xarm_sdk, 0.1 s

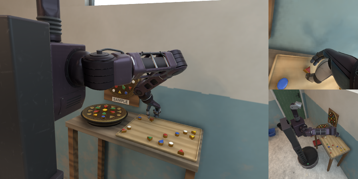R 538 -238 36, 0 0 -100, 72 -69 0, 31, tips 13 18 104, 20 62 105, 5 62 105, -8 34 55, -18 33 50. Base. Camera -351 -411 422, 92 31 -25, 33 -94 7
arm.set_servo_cartesian([537.7, -237.6, 36.2, -179.9, 0.0, 46.1])
arm.set_gripper_position(332)
arm.move_thumb(12.7, 17.6, 104.2)
arm.move_index(19.8, 61.5, 104.9)
arm.move_middle(5.1, 61.8, 105.1)
arm.move_ring(-8.2, 33.9, 55.2)
arm.move_little(-17.9, 32.7, 49.9)
base.move(0.0, 0.0, 0.0)

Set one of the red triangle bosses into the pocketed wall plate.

arm.set_servo_cartesian([537.9, -237.7, 24.4, -179.8, 0.0, 45.6])
arm.set_gripper_position(286)
arm.move_thumb(12.7, 18.6, 104.2)
arm.move_index(19.8, 61.5, 105.9)
arm.move_middle(5.1, 60.8, 105.1)
arm.move_ring(-8.2, 33.9, 56.2)
arm.move_little(-17.7, 32.6, 49.5)
base.move(-0.1, -0.1, 0.0)
